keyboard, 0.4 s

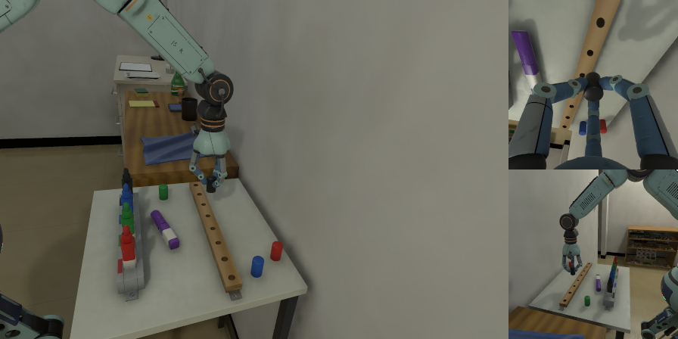R -73 404 696, 2 100 0, 98 -2 20, 19, tips 0 -17 146, 15 9 146, -15 10 146. Base. Camera 519, 5 46 89, 99 -11 0

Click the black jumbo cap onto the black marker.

> a99 r40 s11 x15
